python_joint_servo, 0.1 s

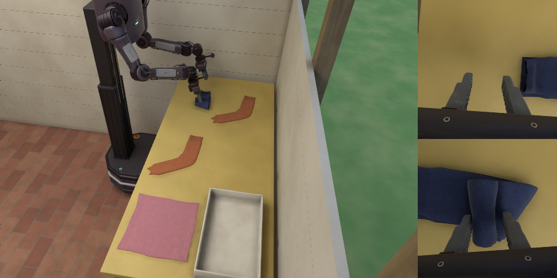R joints 23 6 -55 65 -17 -61 51, 489 22 45, 30 2 -95, 32 -94 8, 42. L joints -3 -4 1 90 13 -69 -11, 493 233 88, 29 2 -96, 8 -100 0, 41. Torso joints 930. Base. Camera 787 -1697 1280, -10 73 -68, 99 16 3
right.servo_j([0.403, 0.097, -0.965, 1.138, -0.302, -1.070, 0.896])
right.gripper.move(0.042)
left.servo_j([-0.053, -0.068, 0.020, 1.568, 0.229, -1.207, -0.185])
left.gripper.move(0.041)
torso.move(0.930)
base.move(0.000, 0.000, 0.000)

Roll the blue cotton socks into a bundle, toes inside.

right.servo_j([0.379, 0.120, -0.943, 1.219, -0.322, -1.122, 0.905])
right.gripper.move(0.047)
left.servo_j([-0.054, -0.067, 0.013, 1.569, 0.234, -1.208, -0.182])
